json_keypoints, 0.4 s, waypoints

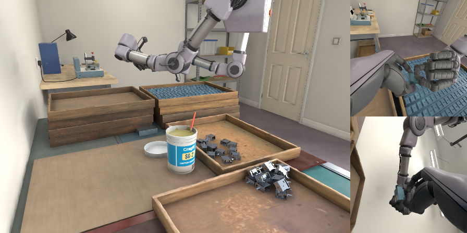R 495 -4 319, 83 56 -5, -45 72 52, 0, tips 15 41 108, 21 50 109, 5 44 65, -12 41 58, -28 39 53. L 503 -2 295, -55 -36 -76, -65 75 12, 16, tips 15 -25 124, 22 -66 125, 5 -46 63, -12 -43 55, -28 -41 51. Base. Camera -175 1177 476, 39 -86 -33, -91 -41 0
{"right": {"points": [396.0, -71.5, 325.7, 499.8, -11.7, 314.0, 490.8, 2.8, 324.5], "thumb": [15.5, 41.0, 107.8], "index": [21.2, 50.5, 109.3], "middle": [5.0, 44.0, 65.4], "ring": [-11.6, 41.5, 57.9], "little": [-27.5, 39.3, 52.9]}, "left": {"points": [568.3, 41.3, 385.7, 490.7, 12.0, 297.1, 514.4, -15.0, 292.7], "thumb": [15.3, -24.5, 124.0], "index": [22.1, -65.8, 125.5], "middle": [5.0, -45.6, 62.8], "ring": [-11.8, -42.8, 55.3], "little": [-27.9, -40.8, 50.6]}, "base": [0.0, 0.0, 0.000]}

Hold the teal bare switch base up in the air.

{"right": {"points": [396.4, -72.4, 324.2, 500.3, -12.6, 312.4, 491.2, 1.9, 322.9], "thumb": [16.5, 44.2, 106.5], "index": [21.2, 46.9, 106.9], "middle": [5.0, 44.0, 65.3], "ring": [-11.5, 41.6, 58.7], "little": [-27.3, 39.3, 52.9]}, "left": {"points": [568.2, 41.2, 385.4, 495.6, 6.2, 295.9, 509.4, -9.5, 293.4], "thumb": [17.7, -38.6, 120.4], "index": [21.1, -52.5, 121.4], "middle": [5.0, -45.6, 62.9], "ring": [-11.6, -42.4, 55.5], "little": [-27.7, -40.9, 50.7]}, "base": [0.0, 0.1, 0.000]}
